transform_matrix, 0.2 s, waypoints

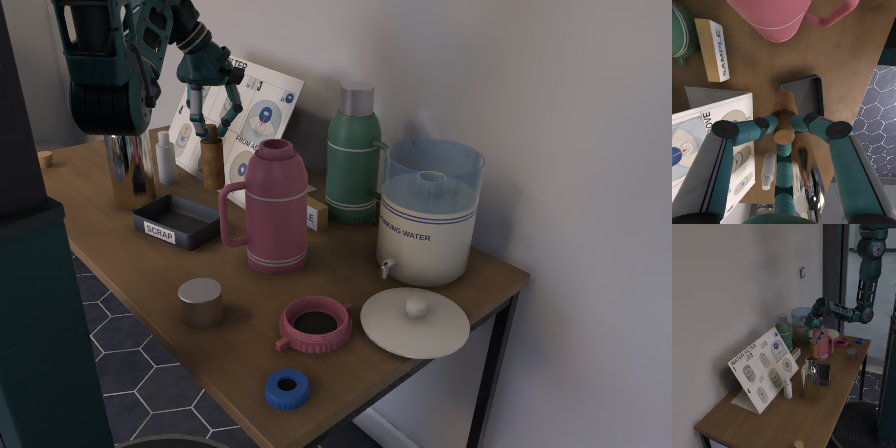R 346 107 212, 0 -1 -100, -79 61 -1, 17, tips 0 -17 151, 14 8 151, -15 9 151. Base. Camera -331 -646 571, 72 49 -48, 58 -81 4
matrix: -0.612 -0.791 0.002 0.346 -0.791 0.612 -0.008 0.107 0.005 -0.007 -1.000 0.212; gripper: 0.017; thumb: 0.000 -0.017 0.151; index: 0.014 0.008 0.151; middle: -0.015 0.009 0.151
base: 0.000 0.000 0.000

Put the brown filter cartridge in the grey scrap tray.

matrix: -0.613 -0.790 -0.004 0.315 -0.790 0.613 0.000 0.144 0.002 0.003 -1.000 0.187; gripper: 0.002; thumb: 0.000 0.006 0.138; index: -0.014 -0.008 0.130; middle: 0.016 -0.009 0.128
